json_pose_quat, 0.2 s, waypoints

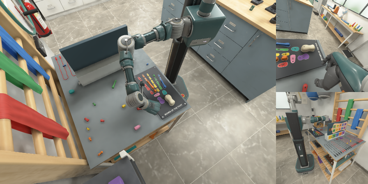R 468 -380 890, -20 4 -98, 35 94 -4, 34, tips 15 13 124, 15 80 126, 6 44 74, -10 39 65, -22 40 58. Base. Camera 781 -508 1692, -48 6 -88, 16 99 -2
{"arm": {"position": [0.468, -0.380, 0.890], "rotation": [0.105, -0.177, -0.979, -0.001], "gripper": 0.034, "thumb": [0.015, 0.013, 0.124], "index": [0.015, 0.080, 0.126], "middle": [0.006, 0.044, 0.074], "ring": [-0.010, 0.039, 0.065], "little": [-0.022, 0.040, 0.058]}, "base": [0.000, 0.000, 0.000]}

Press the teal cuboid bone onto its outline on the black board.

{"arm": {"position": [0.480, -0.443, 0.890], "rotation": [0.072, -0.311, -0.948, 0.000], "thumb": [0.016, 0.013, 0.124], "index": [0.016, 0.080, 0.126], "middle": [0.006, 0.043, 0.074], "ring": [-0.010, 0.040, 0.065], "little": [-0.021, 0.039, 0.059]}}
